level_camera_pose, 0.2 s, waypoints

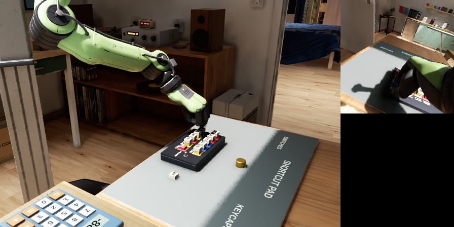R 84 380 859, 16 96 25, 84 0 -55, 11, tips 15 27 125, 16 62 124, 6 44 74, -10 40 66. Base. Camera 445, 0 37 93, 100 0 0
R521595465516596525584500445011t500500500i500500500m500500500r500500500 B500500500

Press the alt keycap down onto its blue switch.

R519598464515596524583501444016t500501500i497510503
